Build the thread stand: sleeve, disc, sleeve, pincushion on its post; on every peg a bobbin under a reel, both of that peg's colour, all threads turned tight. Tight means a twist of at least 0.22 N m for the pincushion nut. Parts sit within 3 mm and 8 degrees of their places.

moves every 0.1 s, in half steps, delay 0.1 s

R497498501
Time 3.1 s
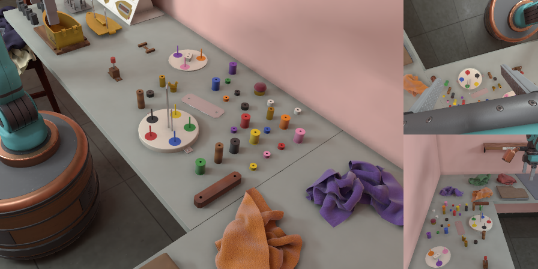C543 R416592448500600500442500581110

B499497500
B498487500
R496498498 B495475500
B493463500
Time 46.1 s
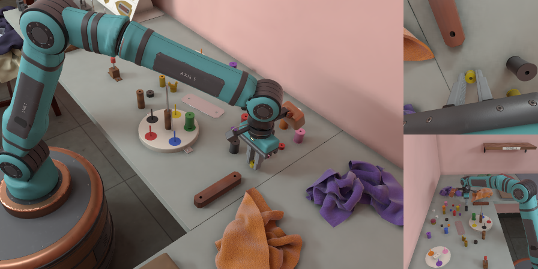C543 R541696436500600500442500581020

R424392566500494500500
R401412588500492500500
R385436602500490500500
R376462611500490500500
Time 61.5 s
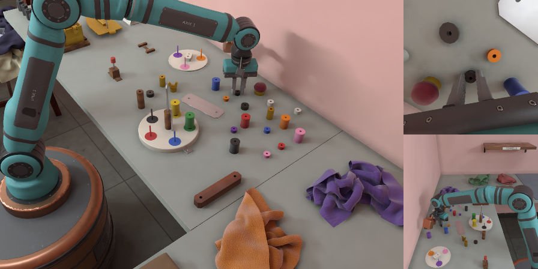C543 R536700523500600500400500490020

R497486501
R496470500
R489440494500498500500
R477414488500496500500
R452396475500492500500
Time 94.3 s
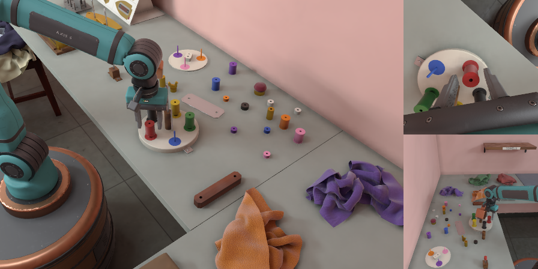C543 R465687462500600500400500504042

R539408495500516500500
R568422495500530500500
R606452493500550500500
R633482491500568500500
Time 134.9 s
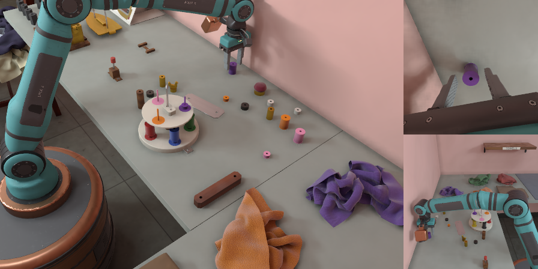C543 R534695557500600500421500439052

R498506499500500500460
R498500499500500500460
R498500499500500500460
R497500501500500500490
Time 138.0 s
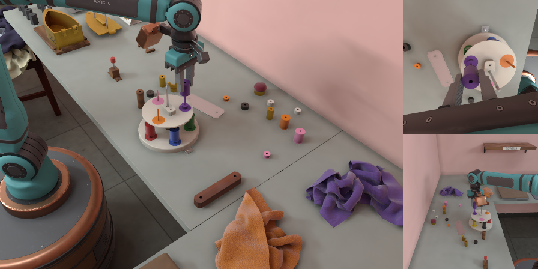C543 R491660476500600500435500424029

hold
R497502501
R497504501
R497508501
R497508501
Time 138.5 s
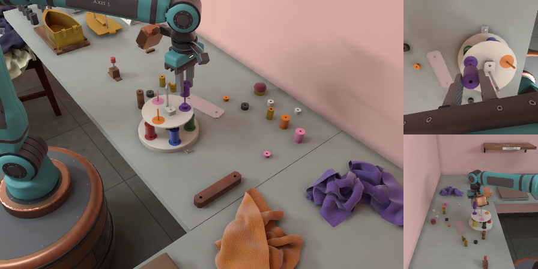C543 R491661476500600500435500424029

R497508501
R497510501
R497518501
R497526501
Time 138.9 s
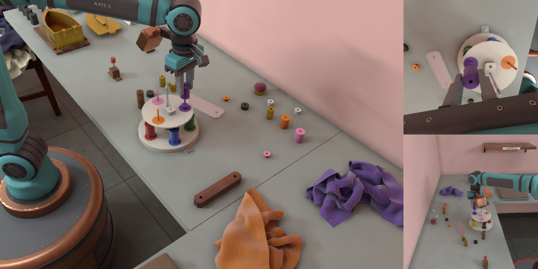C543 R491663476500600500435500424029

R497532501
R497534501
R496530500
R497520501
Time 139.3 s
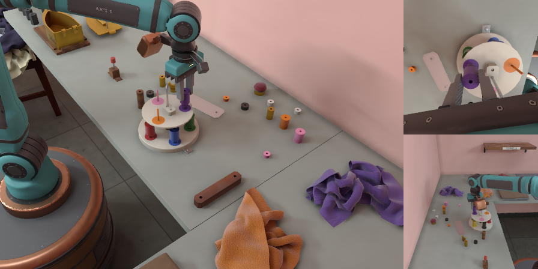C543 R491669476500600500435500424029

R498510499
hold
hold
hold
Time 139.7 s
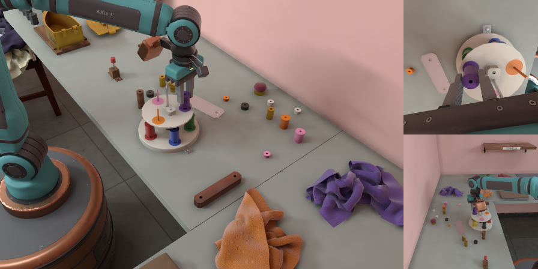C543 R491671476500600500435500424029

R497496501500498500523
hold
hold
R497494501
R497484501
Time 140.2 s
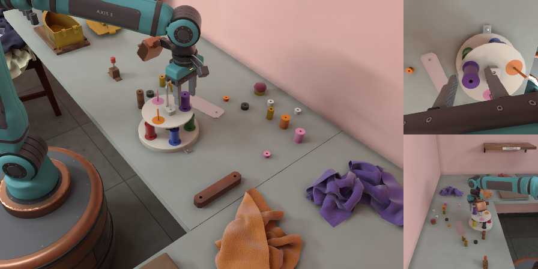C543 R491671476500600500436500424052

R498470499500500500490
R506452497
R521442491
R551454477
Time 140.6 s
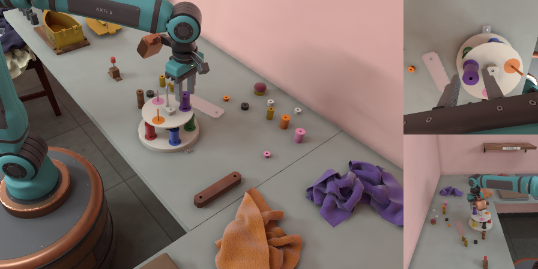C543 R491667475500600500436500424042

R581478462
R611508448
R631530440
R640546436
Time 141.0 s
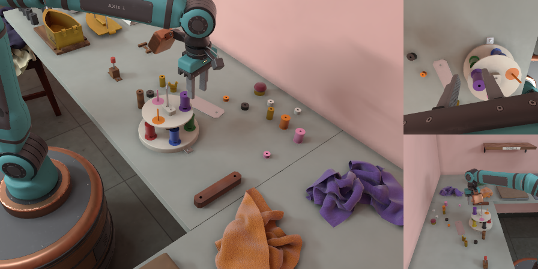C543 R502662470500600500436500424042

R641556434
R639564433
R638568435
R634576439
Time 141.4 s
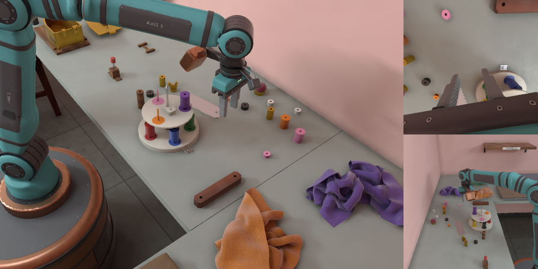C543 R525671460499600500436500424042

R626582442
R602586452
R579582462
R549568476
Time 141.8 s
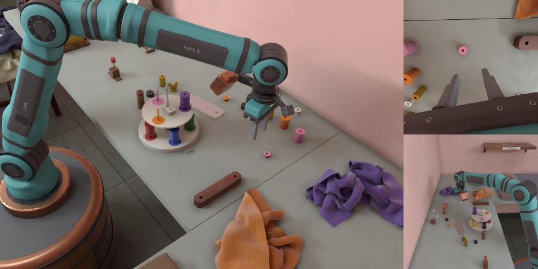C543 R546684451499600500436500424042

R525548486
R509528496
hold
hold
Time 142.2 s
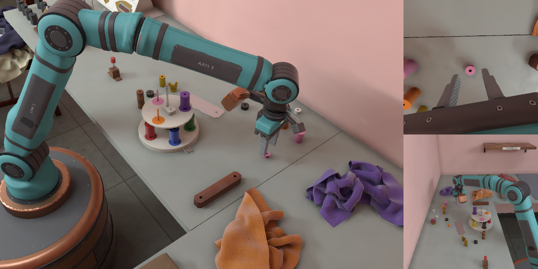C543 R552694448500600500436500424042

hold
hold
R498504499
R498510499
R498522499
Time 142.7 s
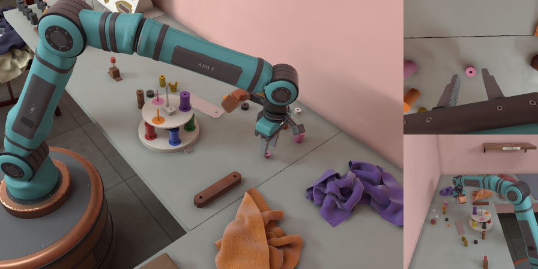C543 R552695448500600500436500424042

R497526501
R497526501
R497518501
hold
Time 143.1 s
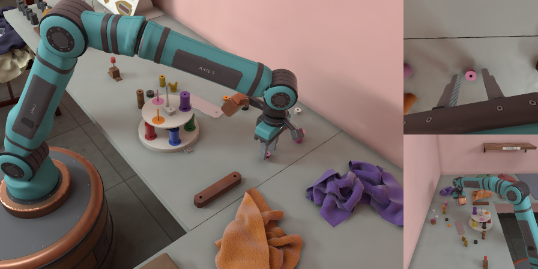C543 R553699448500600500436500424042

R497502501501500498460
R497500501501500498460
R497498501500500500473
hold
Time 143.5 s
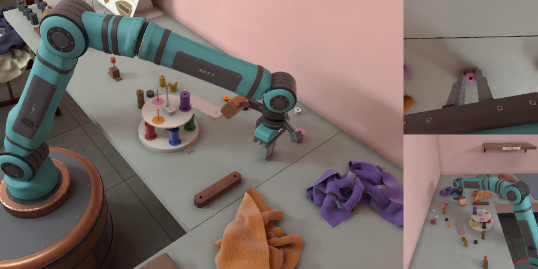C543 R552700448500600500436500424020

hold
hold
R498496499
R497484501
R495466502
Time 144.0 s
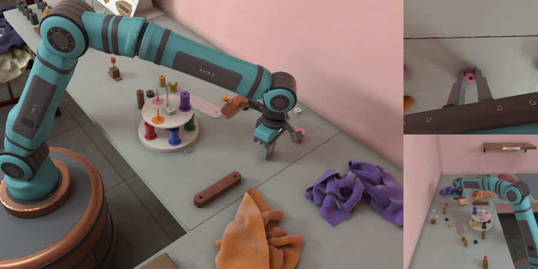C543 R552700448500600500436500424020

R477432508
R457404518
R428388530
R403382542
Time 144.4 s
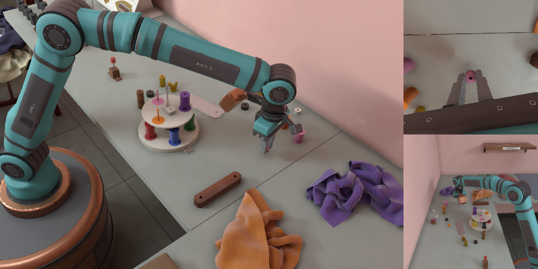C543 R550693449500600500436500424020

R383390549
R372396554
R364406557
R358412559
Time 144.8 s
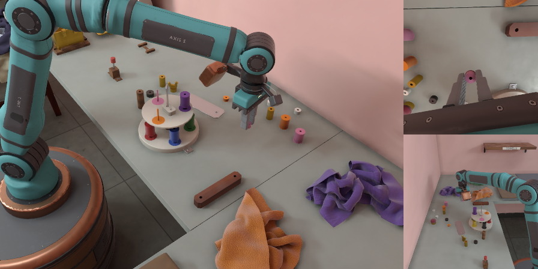C543 R534675456500600500436500424020

R356416559
R355418561
R354422563
R354426563
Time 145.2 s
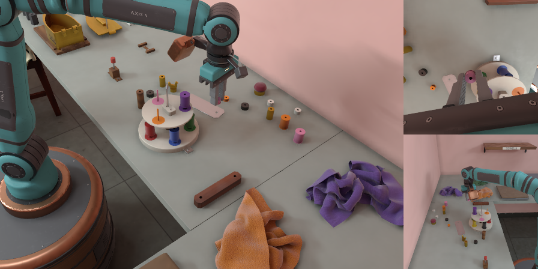C543 R511661465500600500436500424020

R351438564
R351454564
R361486558
R378520551
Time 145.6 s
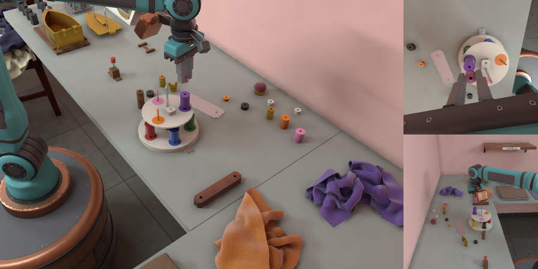C543 R488651475500600500436500424020

R410554538
R439576526
R466572514
R483556507
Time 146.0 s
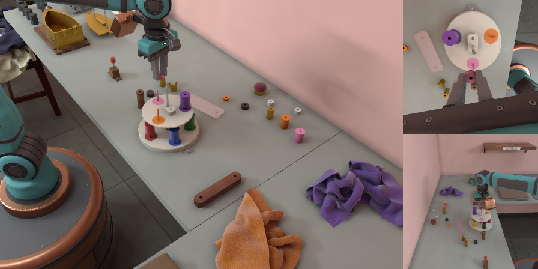C543 R471657482500600500436500424020

R492532503
hold
hold
hold
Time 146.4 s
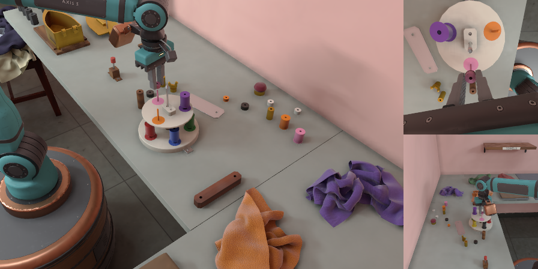C543 R470665483500600500436500424020

hold
R498502499
R497504501
R497508501
R497508501
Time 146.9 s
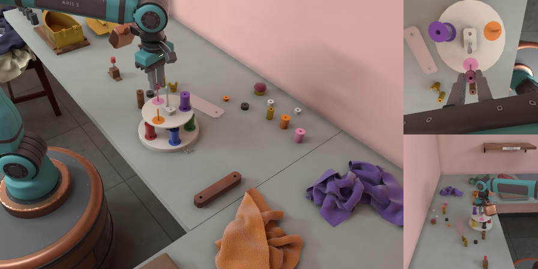C543 R469666483500600500436500424020

R498510499
R498514499
R498528499
R497540501
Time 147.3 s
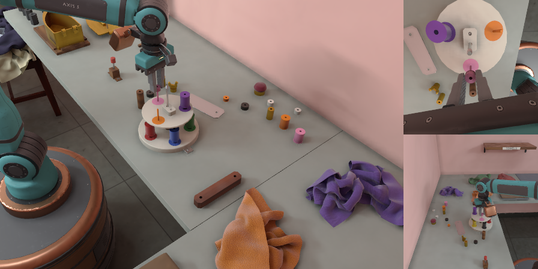C543 R470668483500600500436500424020

R497548501
R497546501
R498536499
R498526499
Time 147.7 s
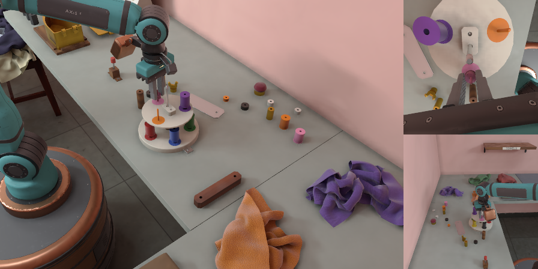C543 R469675483500600500436500424020

R498514499
hold
hold
hold
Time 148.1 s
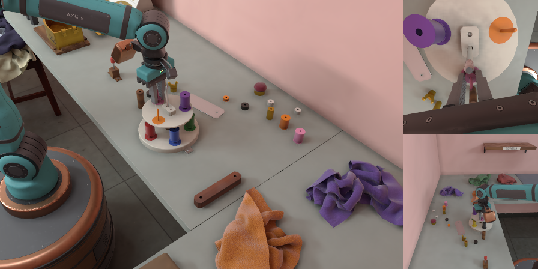C543 R470678483500600500436500424020

hold
R497496501501500498522
hold
hold
R498494499
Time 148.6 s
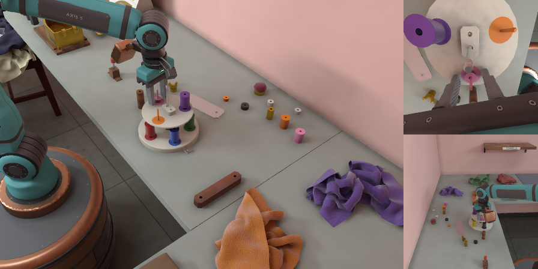C543 R469678483500600500436500424042

R498486499
R498468499500500500510
R500436500
R507404499
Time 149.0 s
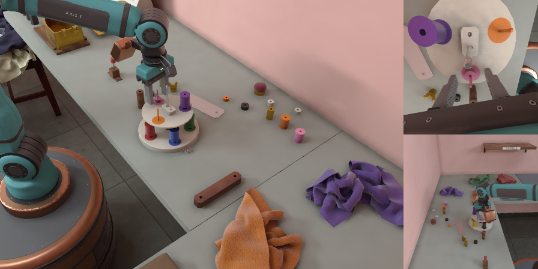C543 R470675483500600500436500424052

R525380495
R545370492
R575386486
R602412482
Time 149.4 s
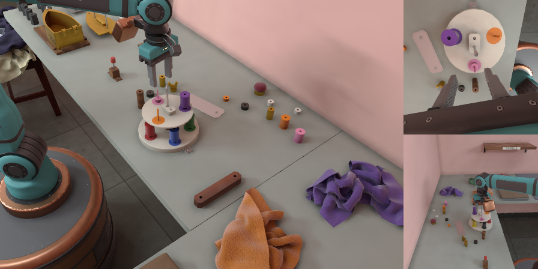C543 R474657482500600500436500423052

R629452478
R646486476
R654516475
R656538474
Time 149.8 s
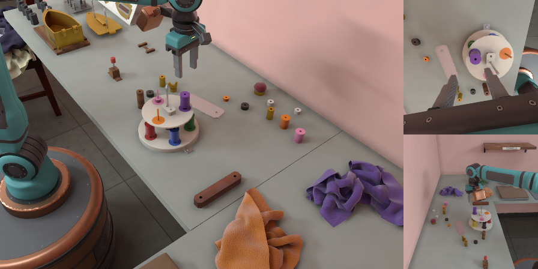C543 R495649479500600501436500424052

R654550475
R652556474
R652558474
R650558473
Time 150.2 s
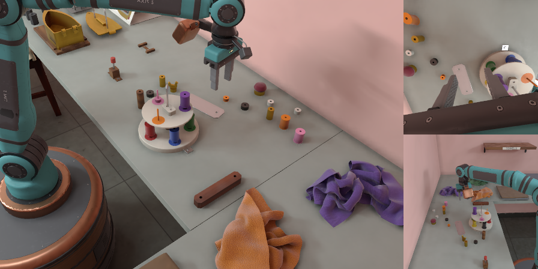C543 R520657475500600500436500424052

R649560475
R649560475
R648560476
R648562476
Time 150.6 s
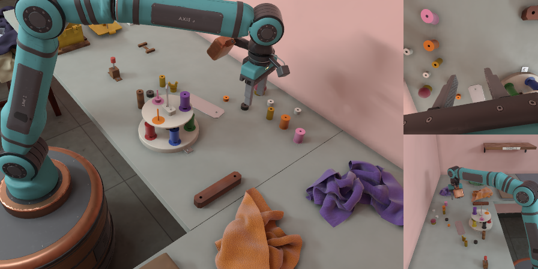C543 R544667471500600500436500424052

R646566476
R639568476
R619566479
R597560483
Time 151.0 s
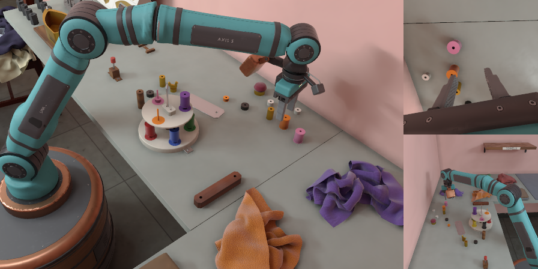C543 R568678467499600500436500424052

R565550489
R540538494
R517522498
hold
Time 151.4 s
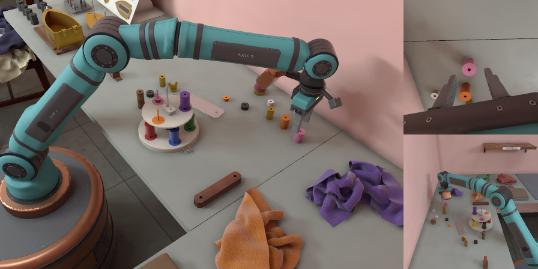C543 R579687465500600500436500424052

hold
hold
R497508501
R497518501
R497532501
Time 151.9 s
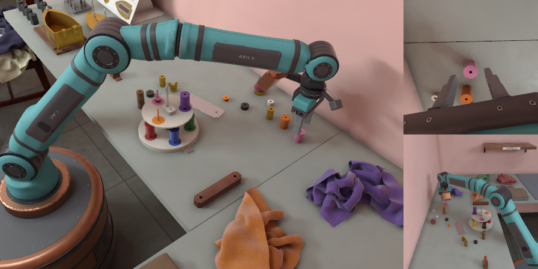C543 R579688465500600500436500424052

R497540501
R497538501
R497528501
hold
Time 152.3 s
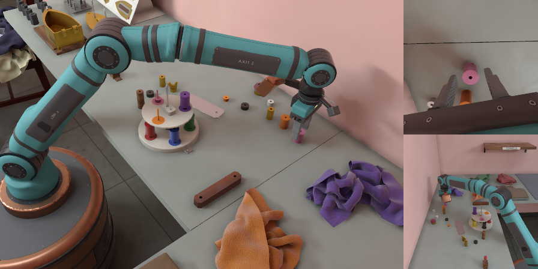C543 R579694465500600500436500424052

R498504499500500500460
R498500499500500500460
R498500499500500500463
hold
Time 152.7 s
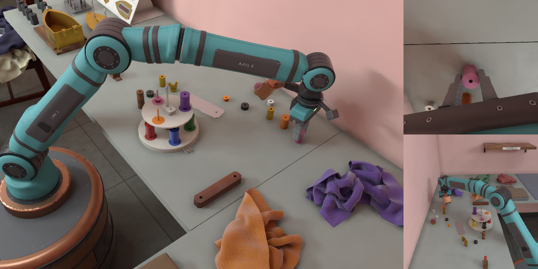C543 R579696465500600500436500424029

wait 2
R497496501
R497484501
R495466502
R482434504
R463406505
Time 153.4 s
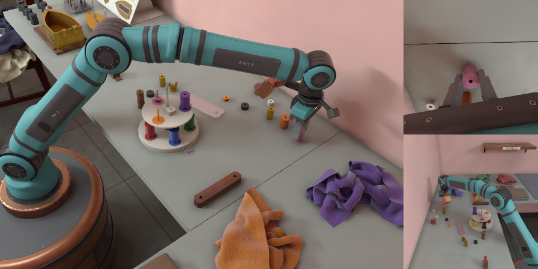C543 R579693465500600500436500424029

R431388511
R401384516
R374394520
R359408523
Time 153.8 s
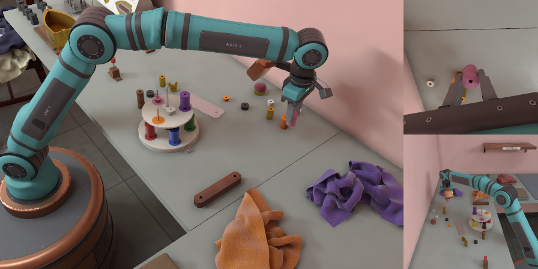C543 R569677467500600500436500423029

R346424525
R341436527
R337444527
R337450527
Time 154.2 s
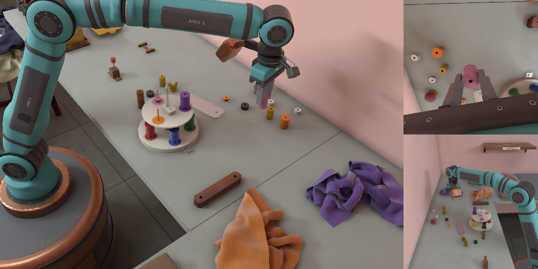C543 R545665471501600500436501423029

R337452527
R337452527
R334452528
R334454528
